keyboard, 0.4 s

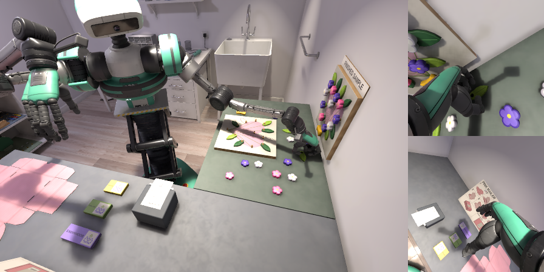R -380 276 408, 0 100 0, 19 0 -98, 96, tips 15 -12 123, 21 106 124, 4 106 125, -13 107 122, -28 104 102. L 410 654 595, -4 100 0, -99 -4 16, 19, tips 17 -23 106, 17 -70 108, 7 -44 74, -10 -40 66, -21 -39 59. Base. Camera 667, -4 65 76, 100 7 0

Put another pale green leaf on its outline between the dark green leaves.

L> a1 f12 w1 x6 thumb 0 -5 1 index 1 4 0
